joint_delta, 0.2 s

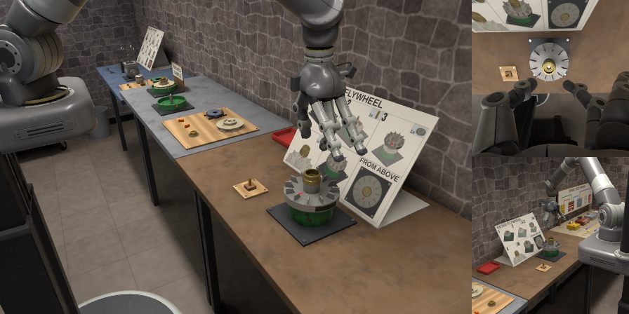R joints 34 43 9 84 -24 62 52, 615 -300 240, 0 0 -100, -4 -100 0, 50, tips 0 -38 175, 30 123 159, 0 35 178, -30 125 157. Torso joints 901. Base. Camera 135 -928 606, 35 81 -47, 90 -43 -6

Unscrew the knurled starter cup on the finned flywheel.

R483506475501524487646501t500500500i500503498m500500500r500500500 B500500500
